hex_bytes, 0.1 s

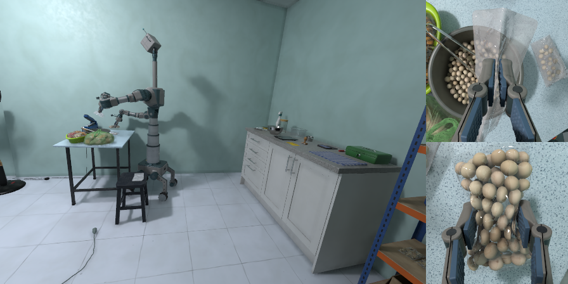R -1275 506 2359, -34 90 -28, -64 0 77, 41. L -1270 284 2050, -49 85 19, 36 0 93, 4. Base. Camera 584, 2 25 97, 100 -9 0

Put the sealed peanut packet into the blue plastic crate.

8158027D780080080092E800800800800800800EFE800800800
